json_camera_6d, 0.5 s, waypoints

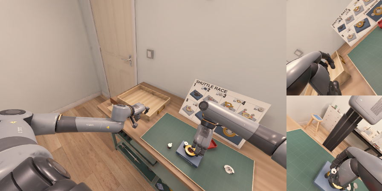R 292 284 563, 0 82 57, -62 45 -64, 12, tips 17 32 123, 25 61 125, 6 61 124, -13 42 59. L -9 131 708, 12 58 81, -64 66 -38, 20, tips 17 -21 108, 26 -72 109, 6 -44 75, -13 -40 66. Camera 1440, 0 -82 -57
{"right": {"position": [0.292, 0.284, 0.563], "rotation": [0.781, 0.358, -0.511, -0.624, 0.450, -0.639], "gripper": 0.012, "thumb": [0.017, 0.032, 0.123], "index": [0.025, 0.061, 0.125], "middle": [0.006, 0.061, 0.124], "ring": [-0.013, 0.042, 0.059]}, "left": {"position": [-0.009, 0.131, 0.708], "rotation": [0.757, 0.474, -0.450, -0.643, 0.664, -0.383], "gripper": 0.020, "thumb": [0.017, -0.021, 0.108], "index": [0.026, -0.072, 0.109], "middle": [0.006, -0.044, 0.075], "ring": [-0.013, -0.040, 0.066]}}

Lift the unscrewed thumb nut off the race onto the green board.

{"right": {"position": [0.287, 0.267, 0.545], "rotation": [0.616, 0.497, -0.611, -0.788, 0.402, -0.467], "gripper": 0.000, "thumb": [0.018, 0.038, 0.122], "index": [0.025, 0.057, 0.124], "middle": [0.006, 0.058, 0.123], "ring": [-0.014, 0.042, 0.058]}, "left": {"position": [-0.009, 0.131, 0.707], "rotation": [0.757, 0.474, -0.450, -0.643, 0.664, -0.383], "gripper": 0.021, "thumb": [0.017, -0.021, 0.108], "index": [0.026, -0.072, 0.109], "middle": [0.006, -0.044, 0.075], "ring": [-0.013, -0.040, 0.066]}}
